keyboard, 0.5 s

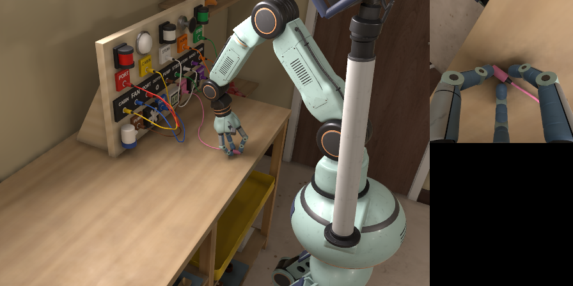R 109 859 1245, 32 94 -8, -91 33 24, 26, tips 0 -21 146, 18 10 147, -19 11 146. Base. Camera 877, 2 56 83, 100 -4 0

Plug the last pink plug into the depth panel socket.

> d6 f3 s2 index 1 1 0 middle -1 0 0
